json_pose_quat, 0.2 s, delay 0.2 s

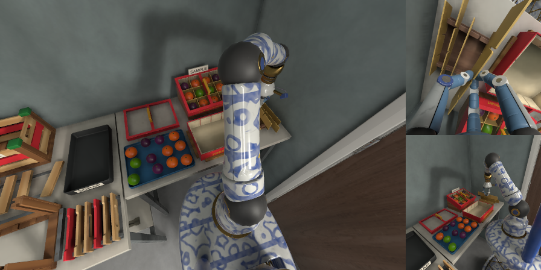R 465 -276 116, 1 0 -100, -3 100 0, 0, tips 0 -8 146, 5 5 146, -5 5 145. Base. Head -16 56. Camera 8 131 673, 54 -15 -83, -27 -96 0
{"arm": {"position": [0.465, -0.276, 0.116], "rotation": [0.004, -0.014, 1.000, -0.002], "gripper": 0.000, "thumb": [0.000, -0.008, 0.146], "index": [0.005, 0.005, 0.146], "middle": [-0.005, 0.005, 0.145]}, "base": [0.000, 0.000, 0.000], "head": [-0.278, 0.978]}

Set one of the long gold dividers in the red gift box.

{"arm": {"position": [0.450, -0.236, 0.119], "rotation": [0.001, 0.128, 0.992, -0.001], "gripper": 0.037, "thumb": [0.000, 0.020, 0.126], "index": [-0.026, -0.015, 0.116], "middle": [0.026, -0.015, 0.116]}, "base": [0.000, 0.000, -0.001]}
